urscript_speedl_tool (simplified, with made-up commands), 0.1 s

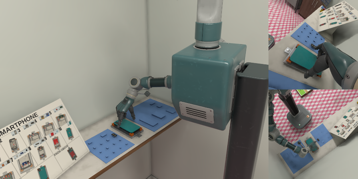R -81 729 1172, -1 100 -1, -72 -2 -69, 72, tips 15 -12 123, 15 106 124, 6 44 74, -10 40 66, -21 39 60. Base. Camera 1630, -2 41 91, 100 5 0

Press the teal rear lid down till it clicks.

speedl(in_tool([-0.001, -0.012, -0.001, 0.06, -0.01, 0.04]), a=5)
rq_move(101)
set_thumb([0.000, 0.051, 0.000])
set_index([0.000, -0.030, -0.001])
set_middle([0.000, 0.000, 0.000])
set_ring([0.000, 0.000, 0.000])
set_little([0.000, 0.000, 0.000])
set_base([0.000, 0.000, 0.00])
